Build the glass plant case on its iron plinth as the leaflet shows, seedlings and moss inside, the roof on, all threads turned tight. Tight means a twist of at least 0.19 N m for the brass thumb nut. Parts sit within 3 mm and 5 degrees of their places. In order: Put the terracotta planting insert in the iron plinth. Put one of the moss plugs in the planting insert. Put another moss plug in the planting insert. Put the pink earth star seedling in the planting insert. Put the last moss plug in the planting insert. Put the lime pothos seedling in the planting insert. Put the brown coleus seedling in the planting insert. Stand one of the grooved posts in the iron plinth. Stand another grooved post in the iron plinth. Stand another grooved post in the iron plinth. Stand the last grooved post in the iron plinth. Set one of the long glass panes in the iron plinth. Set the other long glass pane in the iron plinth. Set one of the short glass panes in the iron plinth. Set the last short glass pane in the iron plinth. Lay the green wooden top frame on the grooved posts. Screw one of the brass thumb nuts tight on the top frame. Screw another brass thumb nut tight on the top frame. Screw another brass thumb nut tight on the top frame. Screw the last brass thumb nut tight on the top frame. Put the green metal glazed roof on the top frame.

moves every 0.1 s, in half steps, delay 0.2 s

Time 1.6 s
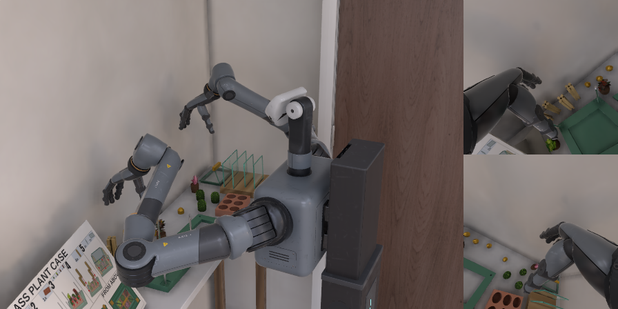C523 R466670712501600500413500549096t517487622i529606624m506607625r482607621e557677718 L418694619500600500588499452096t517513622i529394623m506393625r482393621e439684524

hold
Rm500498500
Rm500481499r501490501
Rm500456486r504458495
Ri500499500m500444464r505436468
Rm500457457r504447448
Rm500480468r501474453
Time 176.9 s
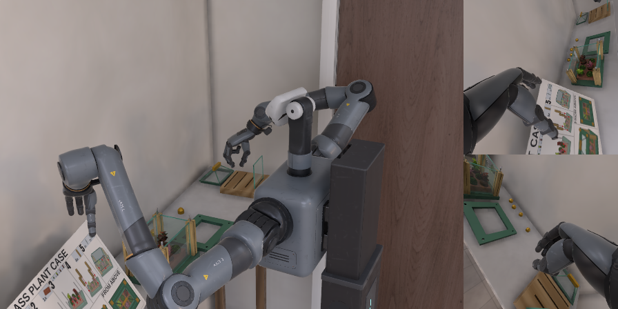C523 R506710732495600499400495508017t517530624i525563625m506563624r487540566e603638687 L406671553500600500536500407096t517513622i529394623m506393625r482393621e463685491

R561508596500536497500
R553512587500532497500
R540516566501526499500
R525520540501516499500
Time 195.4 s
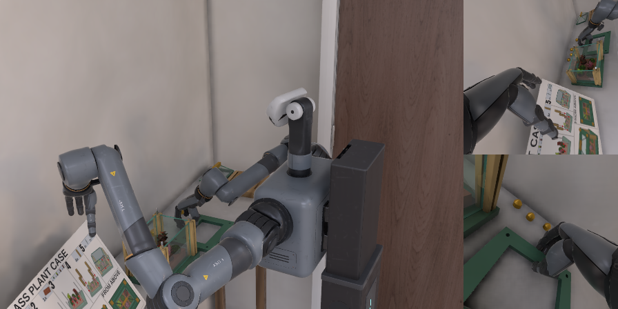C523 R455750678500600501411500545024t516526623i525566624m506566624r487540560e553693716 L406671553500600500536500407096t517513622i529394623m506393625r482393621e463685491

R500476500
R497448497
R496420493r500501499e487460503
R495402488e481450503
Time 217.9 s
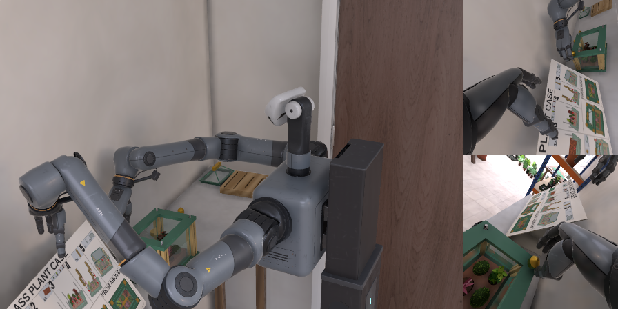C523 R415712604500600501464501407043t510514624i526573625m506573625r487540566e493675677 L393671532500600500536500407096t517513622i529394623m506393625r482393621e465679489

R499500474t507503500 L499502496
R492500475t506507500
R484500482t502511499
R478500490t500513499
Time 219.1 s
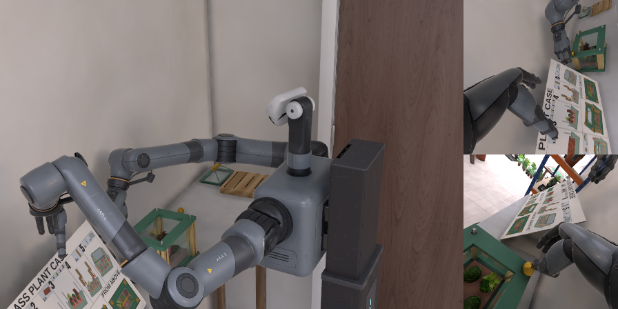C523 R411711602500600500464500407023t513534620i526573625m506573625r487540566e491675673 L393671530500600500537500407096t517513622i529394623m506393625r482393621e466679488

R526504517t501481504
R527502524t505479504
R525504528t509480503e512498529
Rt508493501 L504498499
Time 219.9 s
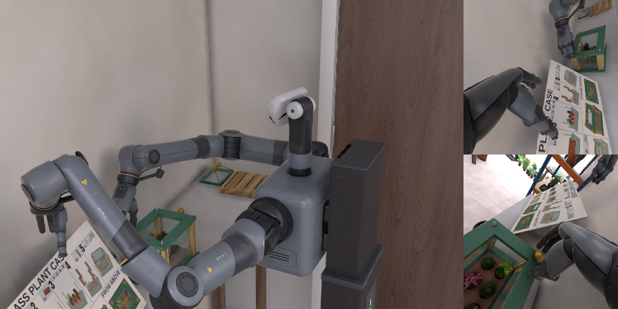C523 R416712608501600500464501407041t517516624i526573625m506573625r487540566e495675680 L393671531500600500536500407096t517513622i529394623m506393625r482393621e465679489

L501498501
L500498503
hold
hold
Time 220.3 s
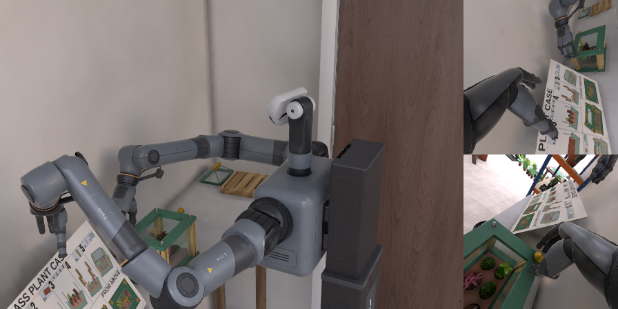C523 R416712608501600500464501407037t517519624i526573625m506573625r487540566e495675680 L394671531500600500536500407096t517513622i529394623m506393625r482393621e465679489

R497496487
R493492474500502503500
R500494473
R513498478500500500500t500503499
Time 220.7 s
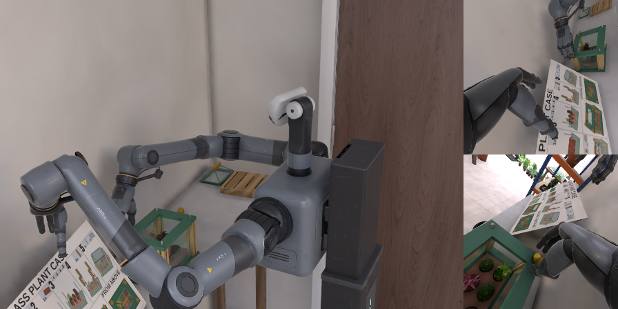C523 R415711605500600501463500407039t517518624i526573625m506573625r487540566e494674678 L394671531500600500536500407096t517513622i529394623m506393625r482393621e465679489

R511500477t501507499
R506500473t502510499
R496500474t502512499
R486502478t501514498
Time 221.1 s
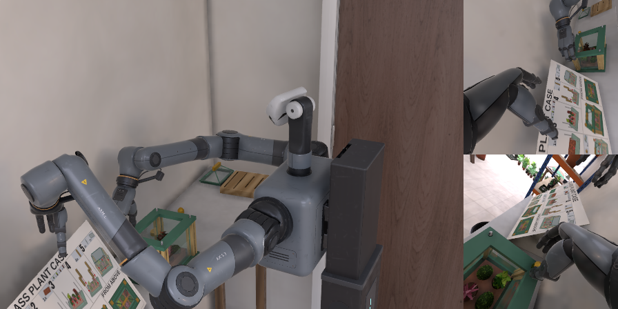C523 R417711601500600501463501407044t517512624i526573625m506573625r487540566e493674677 L394671531500600500536500407096t517513622i529394623m506393625r482393621e465679489

R477504486t499513498
R472504498t496512498
R473502508t495507499
R481500514t498498501
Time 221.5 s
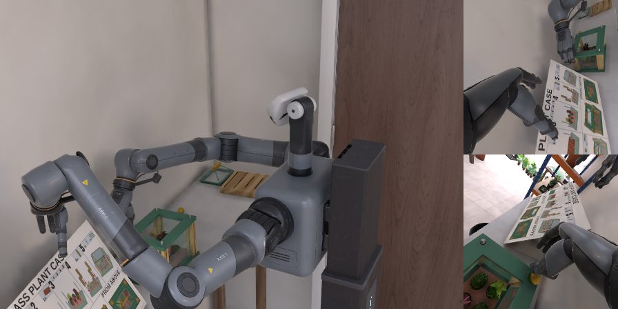C523 R413711598500600501463501407031t518526622i526573625m506573625r487540566e491674672 L394671530500600500536500407096t517513622i529394623m506393625r482393621e465679489

R492498521t500494501
R499500523t500493501
R507500523t500490502
R516502524t500487502 L498500504
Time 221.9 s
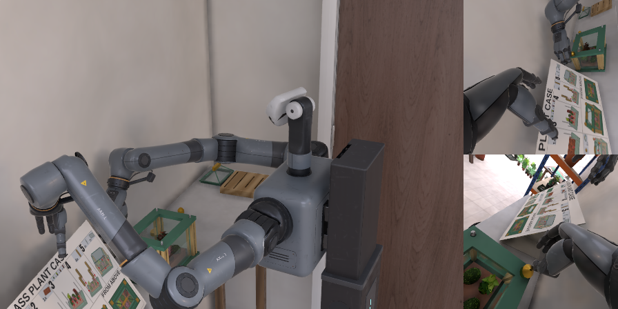C523 R410711601500600501464500407027t516530622i526573625m506573625r487540566e491674672 L394671530500600501537501407096t517513622i529394623m506393625r482393621e465679488

R524504518t502485503
R531504507t504484502
R532504493t506487502e507500517
R524504482t506495500e506494510 L504498496
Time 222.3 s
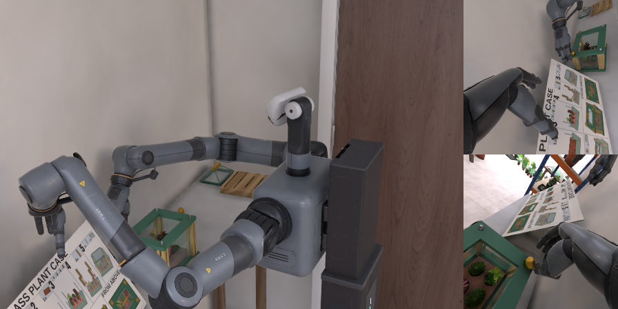C523 R415711605500600501464501407042t515515624i526573625m506573625r487540566e493675677 L393671531500600500536500407096t517513622i529394623m506393625r482393621e465679489

R510500478t503501500e497494497
R501500477t500507500
R496500474t498508500
R490500474t497510499
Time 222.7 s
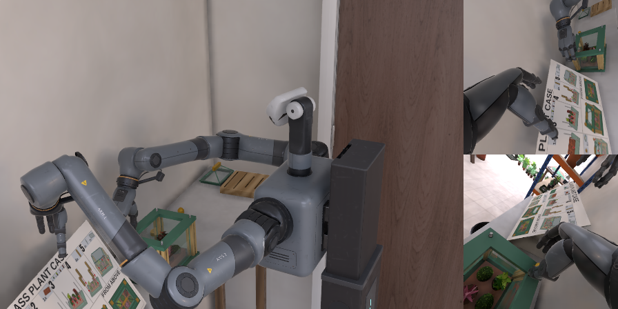C523 R417711600500600501463501407044t520513624i526573625m506573625r487540566e493674677 L394671531500600500536500407096t517513622i529394623m506393625r482393621e465679489

R476500479t496511499
R462502488t496508499
R463502506t497503499
R472500522t500498500
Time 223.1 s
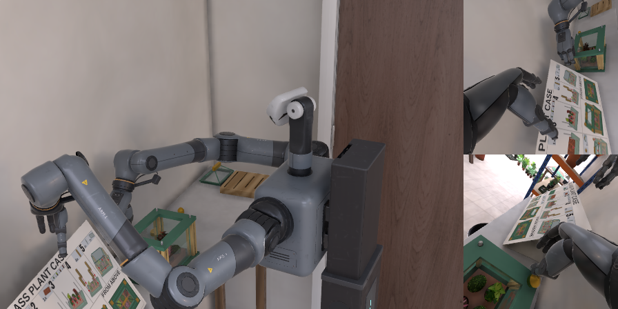C523 R412711596500600501463501407034t516523624i526573625m506573625r487540566e490674670 L394671530500600500536500407096t517513622i529394623m506393625r482393621e465679489

R485498535
R498498540
R512498538
R524500530
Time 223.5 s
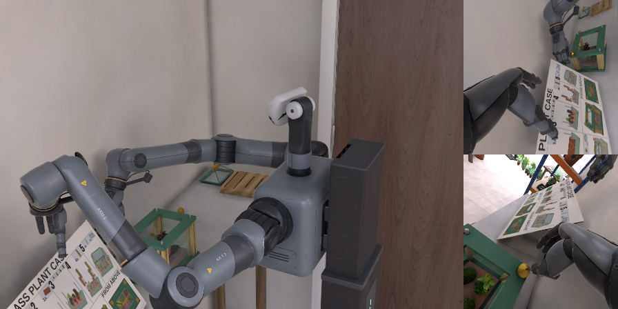C523 R408711602500600501464500407035t516521624i526573625m506573625r487540566e490674670 L394671531500600500536500407096t517513622i529394623m506393625r482393621e465679489

R533500519e517500541
R536500508e518498535
R527502506e514502525
R512504508e506502513
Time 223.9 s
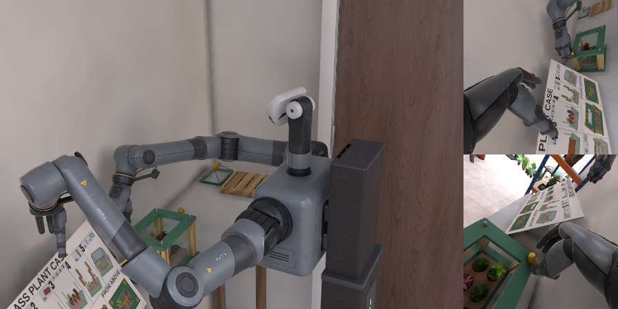C523 R415711607499600501463500407036t516521624i526573625m506573625r487540566e494675679 L394671531500600500536500407096t517513622i529394623m506393625r482393621e465679489

hold
hold
R500502500
hold
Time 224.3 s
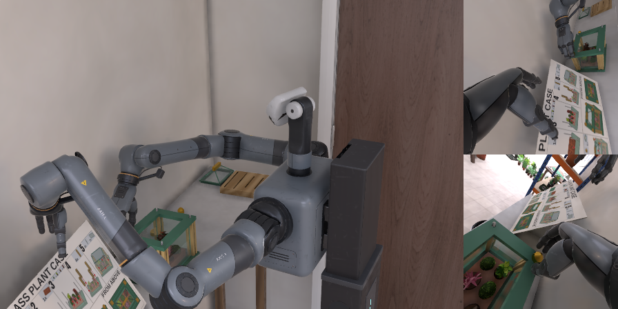C523 R416712608500600501463500407036t516521624i526573625m506573625r487540566e495675681 L394671531500600500536500407096t517513622i529394623m506393625r482393621e465679489

Rt501503500i500495500m500497500
Rt501505500i499493500m500494500
R503500500500502500500
Rt500505500i499493500m500494500
Rt500504500i499493500m500494500
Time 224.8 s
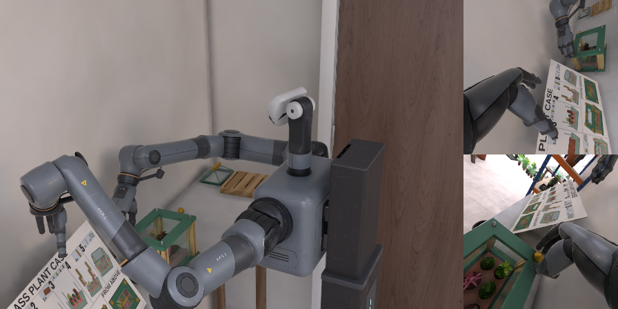C523 R416712608500600501463501407026t517525624i525567625m506568625r487540566e495675681 L394671531500600500536500407096t517513622i529394623m506393625r482393621e465679489

R500500500500502500500t500504500i499493500m500494500
Rt500504500i500498499m500499499
R501500501t500507498i499493498m500496498
R501502501500502500500t502523492i499486495m500489495r500501498
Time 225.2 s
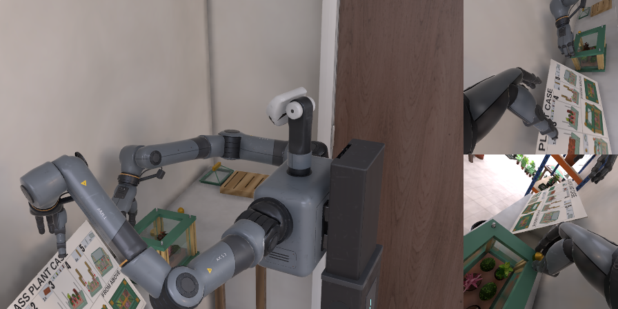C523 R416712608500600501462501408020t517528624i525563625m506564625r487540566e495675681 L394671530500600500536500407096t517513622i529394623m506393625r482393621e465679489

Rt504535484i498479492m500482492r500500497
R501500501500502500500t505538482i498478491m500480491
Ri498478491m500480490r500500497
R500500500500502500500r500500497
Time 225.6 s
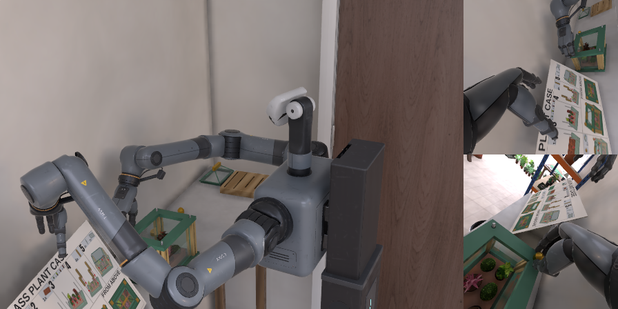C523 R417712608500600501461501408015t517531623i525561625m506563624r487540564e496675682 L394671531500600500536500407096t517513622i529394623m506393625r482393621e465679489

hold
R500502500500504500500r500500497
R500502500500514500500
R500500500500526500500
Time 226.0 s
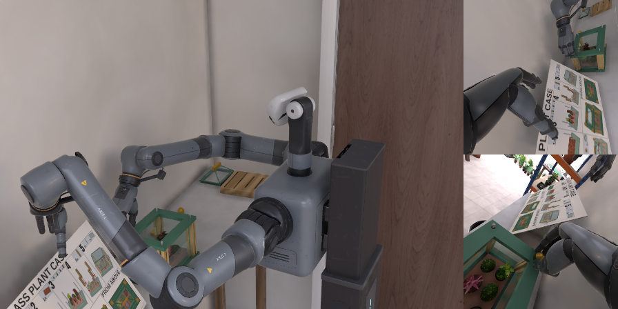C523 R417712607500600500459500409015t516531623i525560625m506563624r487540561e496675682 L394671531500600500536500407096t517513622i529394623m506393625r482393621e465679489

R500502500500538500500t506537482r500501498
R500502500500546500500
R500500500500548500500
R500500500500548500500t507537482m500479490r500501499
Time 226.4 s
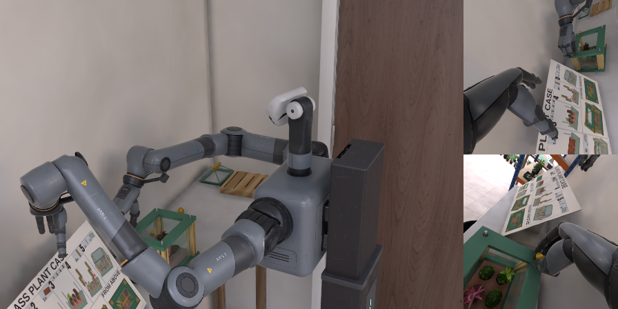C523 R417712607500600500436500423015t516531623i525560625m506563625r487541558e498673685 L394671531500600500536500407096t517513622i529394623m506393625r482393621e465679489

R500500500500548500500e504482504
R500500500500548500500
R500502500500548500500
R501502501500550500500
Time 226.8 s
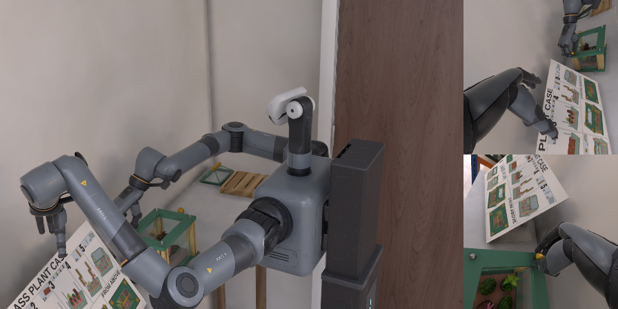C523 R417712607500600501411500455015t515531623i525560625m506563625r487542557e499670686 L394671530500600500536500407096t517513622i529394623m506393625r482393621e465679489

R500500503500550500500
R500500503501548499500e489484478
R500500503501548499500
R500500503500550500500
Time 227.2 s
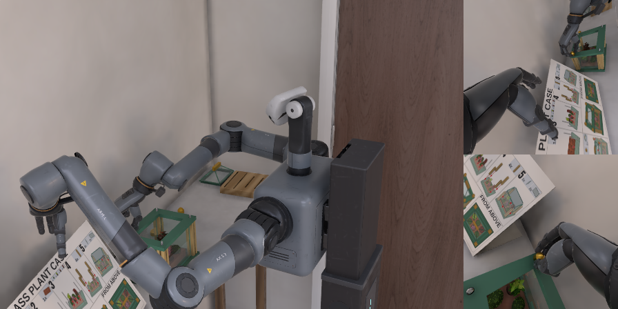C523 R416712607500600501401500485015t514531623i525560625m506564625r487542557e497668683 L394671530500600500536500407096t517513622i529394623m506393625r482393621e465679489

R500502503500550500500
R501500504500548500500t511537482r500501499
R501500504500550500500
R501500504500548497500
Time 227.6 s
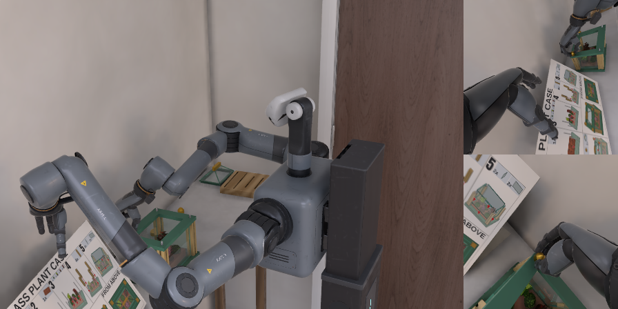C523 R416712607499600500402499522014t513531623i525560625m506564625r486542557e494666677 L394671530500600500536500407096t517513622i529394623m506393625r482393621e465679489

R503500503500536497500
R504500504501524499500
R503498503500494500500
Rt512537482m500478489
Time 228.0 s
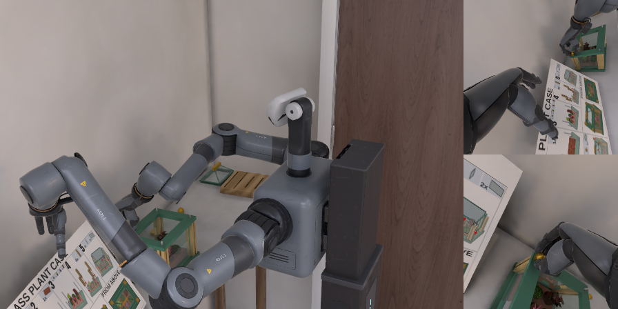C523 R416712606499600501412499547014t513531623i525559625m506564625r486543556e491666670 L393671530500600500536500407096t517513622i529394623m506393625r482393621e465679489

hold
hold
hold
R501500501499518499500t512538481
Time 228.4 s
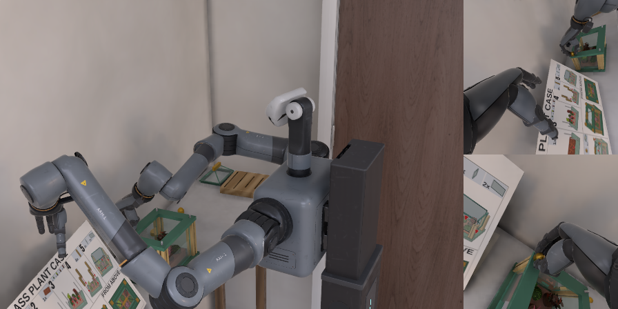C523 R416712607499600501409499541014t515531623i525559625m506564625r486543556e491666672 L393671530500600500536500407096t517513622i529394623m506393625r482393621e465679489

R500500503500536497500
R500500503500542497500
R501500504500540497500
R507500505499526499500t497528485i499483492m500478489
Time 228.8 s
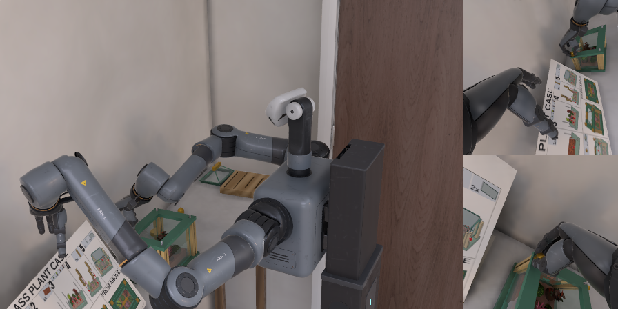C523 R415712606500600500419500559002t526541620i524555623m506563625r486543556e489666666 L393671530500600500536500407096t517513622i529394623m506393625r482393621e465679489

Rt495518490m500481491
R516498497i499482492
Rt495518490i498480492m500482491
Rt497517491m500482491
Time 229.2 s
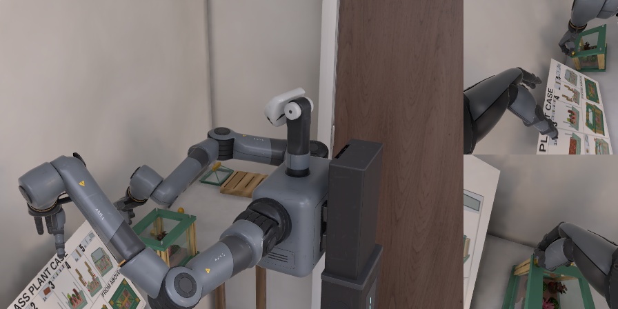C523 R414712607499600500427500568000t527550617i524556624m506558624r486543556e489667664 L393671531500600500536500407096t517513622i529394623m506393625r482393621e465679489

R511496498t495508496i499487494m500489494r500499502
R510496499500498497500t493488504i500502499m500502499r500497506
R514494498t492474506i501513500m500512501r500499507
R519494497501492499500t491472507i501513500m500513501r500499508
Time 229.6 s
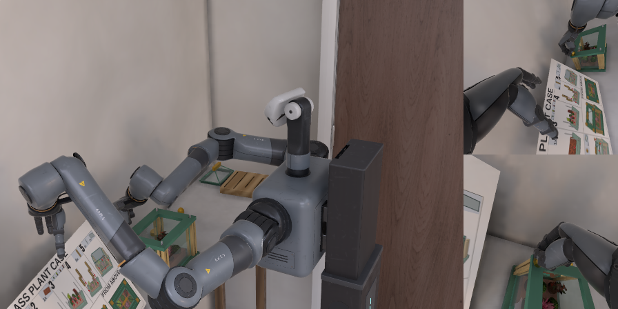C523 R414712607500600500426500568000t527550617i524558625m506558623r487542558e489667663 L393671531500600500536500407096t517513622i529394623m506393625r482393621e465679489

R517494498503458497500t490467507m500512501e513492539
R516502500502420496500t486468505m500504500r500499504e526496571
R507500505499402499500t492486501i500501500e532504581
R500502503499398499500t498501500
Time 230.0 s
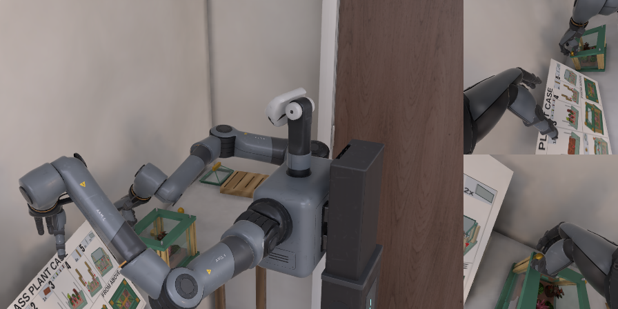C523 R416711607501600502410500543035t518520624i526570625m506572624r487541566e491665671 L394671530500600501536501407096t517513622i529394623m506393625r482393621e465679489

R499502499499396499500t502507500
R501500499499396499500t503508500
R501496499499398499500
R500496500497402500500 L501498499
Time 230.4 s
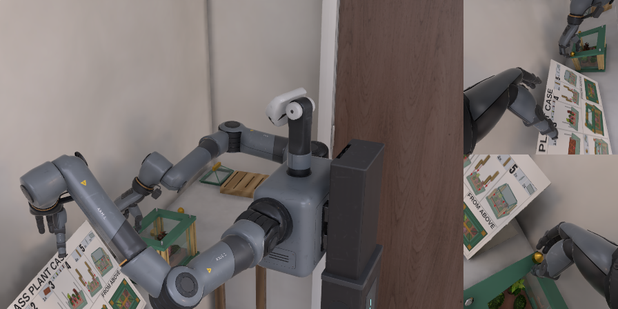C523 R416712608501600503409502460033t517522624i526571625m506571624r487540567e497669684 L394671531500600500536500407096t517513622i529394623m506393625r482393621e465679489

R500498500497402500500
R499500499497404500500
R497498497497434500500
R501498499497472500500 L501500501
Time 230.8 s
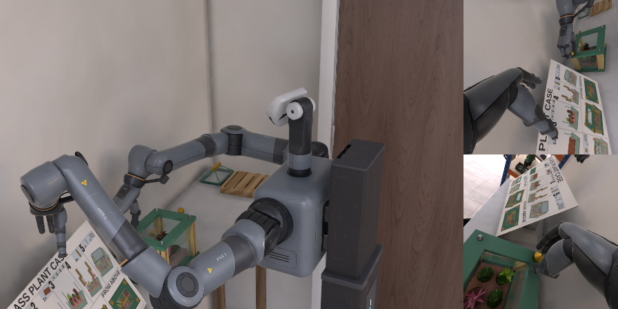C523 R416712608500600503450502413032t517523624i526571625m506571624r487540567e496674682 L394671530500600500536500407096t517513622i529394623m506393625r482393621e465679489

hold
R501498501
hold
Rt500502500i500498500m500499500
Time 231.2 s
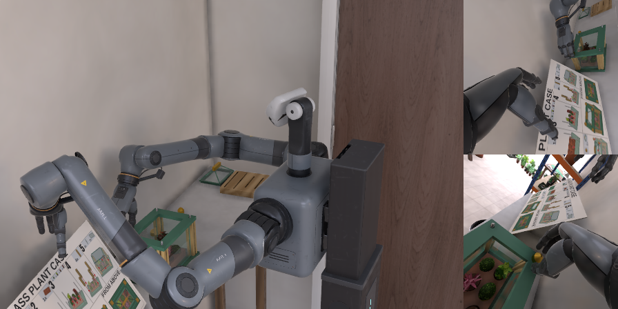C523 R416711608499600501462501408032t517523624i526571625m506571624r487540567e495675681 L394671531500600500536500407096t517513622i529394623m506393625r482393621e465679489

R499500499500502500500t500505500i499495500m500496500
Rt500505500m500496500
R503500500500502500500t500505500i499494500m500496500
Rt500500499i499494500m500496501
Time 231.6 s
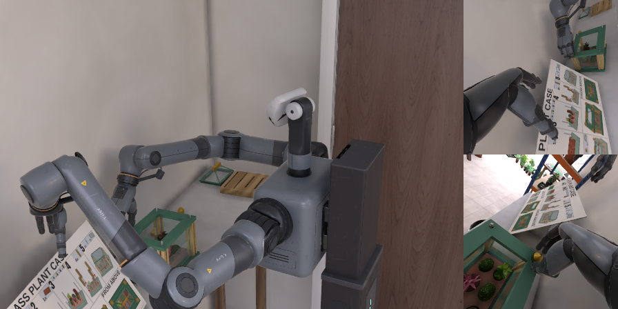C523 R416711607500600501461501408026t517526624i525567625m506568624r487540567e495675681 L394671531500600500536500407096t517513622i529394623m506393625r482393621e465679489

Ri499494500m500496501
R501500499500502500500i500499500m500495500
Rm500494499 L500500500
R501502501m500494499
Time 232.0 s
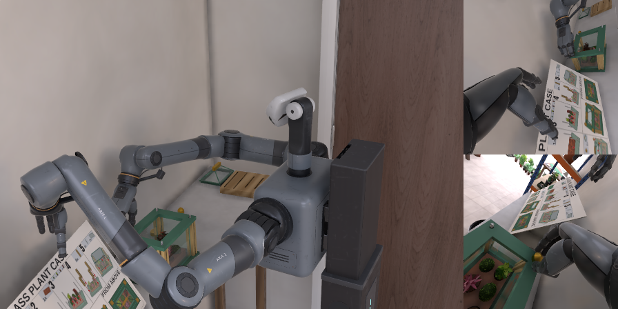C523 R416712607500600501460501408021t517525623i525562625m506563625r487540567e495675681 L394671531500600500536500407096t517513622i529394623m506393625r482393621e465679489

R501502501497502500500t500503500i500497499m500498499
Rt501514497i499491497m500493497r500500498
R501500501500502500500t503526492i499485495m500488494r500500497
R501500501500504500500t503528490i499485495m500487493
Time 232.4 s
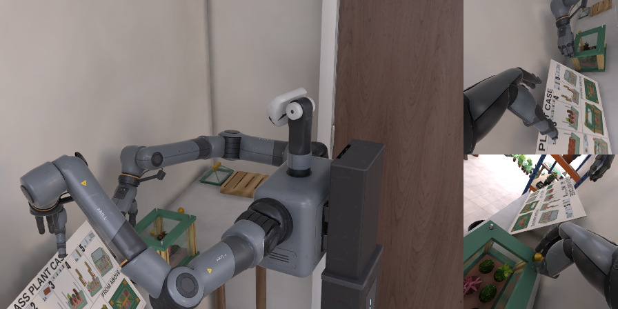C523 R416712607500600500459500409018t517527623i525561624m506561625r487540567e496675681 L394671531500600500536500407096t517513622i529394623m506393625r482393621e465679489

R503500500500514500500i499485495m500486493r500500497e506488510
R503500500500530500500r500500497
R501500499500540500500t504529489i499484494m500485493r500500497
R500500500500546500500t506532487i499483493m500483492r500500497
